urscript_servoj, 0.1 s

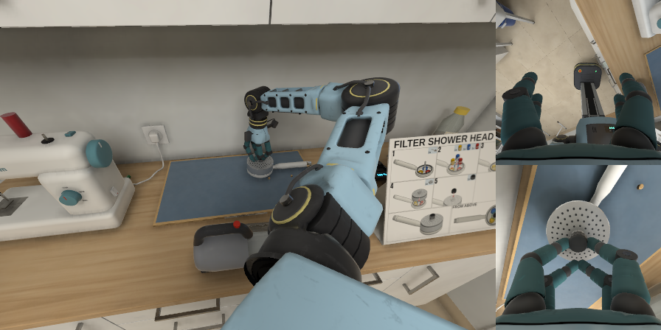R joints 41 110 -57 91 -75 76 9, 313 -613 88, 0 -1 -100, -90 43 0, 20, tips 18 -18 131, 19 18 131, -19 5 127, -19 -5 127. L joints 139 5 -128 35 -38 115 -66, 518 148 430, 0 0 -100, 0 -100 0, 112, tips 19 66 131, 19 -66 131, -19 -66 131, -19 66 131. Torso joints 722. Base. Head -64 40. Camera 90 -77 533, 34 -69 -64, -90 -44 0
servoj([0.7129, 1.9224, -0.9941, 1.5855, -1.3080, 1.3223, 0.1545]) # right
rq_move(210) # right
set_thumb([0.018, -0.018, 0.131]) # right
set_index([0.019, 0.018, 0.131]) # right
set_middle([-0.019, 0.005, 0.127]) # right
set_ring([-0.019, -0.005, 0.127]) # right
servoj([2.4212, 0.0958, -2.2361, 0.6059, -0.6684, 1.9988, -1.1547]) # left
rq_move(0) # left
set_thumb([0.019, 0.066, 0.131]) # left
set_index([0.019, -0.066, 0.131]) # left
set_middle([-0.019, -0.066, 0.131]) # left
set_ring([-0.019, 0.066, 0.131]) # left
set_torso([0.722])
set_base([0.000, 0.000, 0.0000])
set_head([-1.1170, 0.6955])

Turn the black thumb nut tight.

servoj([0.6582, 1.8852, -0.9429, 1.5172, -1.3032, 1.3252, 0.7636]) # right
rq_move(244) # right
set_thumb([0.019, 0.002, 0.123]) # right
set_index([0.019, -0.011, 0.117]) # right
set_middle([-0.019, -0.012, 0.118]) # right
set_ring([-0.019, 0.011, 0.118]) # right
servoj([2.4191, 0.0917, -2.2360, 0.5987, -0.6685, 2.0018, -1.1562]) # left
set_base([0.000, 0.000, 0.0004])
set_head([-1.1149, 0.6950])
